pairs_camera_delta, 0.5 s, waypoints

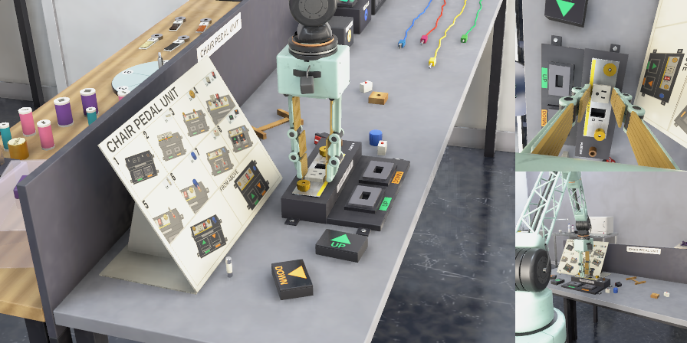R 115 -11 1685, 6 88 47, -93 -12 33, 46. Camera 864, -6 -88 -47

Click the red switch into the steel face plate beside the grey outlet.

position x=+0 y=-22 z=+0 rotation rx=+0.1 ry=+0.9 rz=+0.5 grip=+2
